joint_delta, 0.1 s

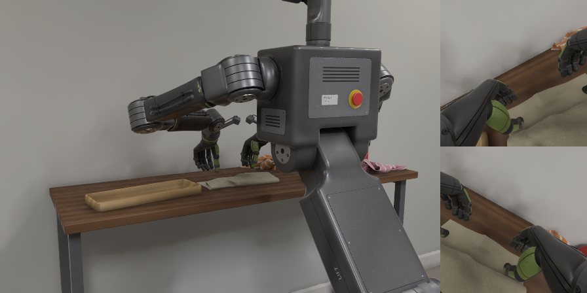R joints 42 32 -54 106 29 -74 60, 514 -90 59, 0 21 -98, 100 0 0, 38, tips 15 20 124, 21 73 125, 4 73 126, -13 74 122, -27 76 109. L joints 68 35 -88 105 34 -65 86, 516 63 59, 1 -21 -98, -100 -2 -1, 38, tips 15 -20 124, 21 -73 125, 4 -73 125, -12 -74 122, -28 -76 109. Torso joints 405. Base. Camera -835 729 376, 88 -45 -16, -46 -89 0

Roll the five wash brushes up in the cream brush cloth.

R495501499498496506500498t500502500i500499500m500499499r500498500l500498500 L495500499500493502503498t500497500i500501500m500500500r500502500l500502500 B500500500
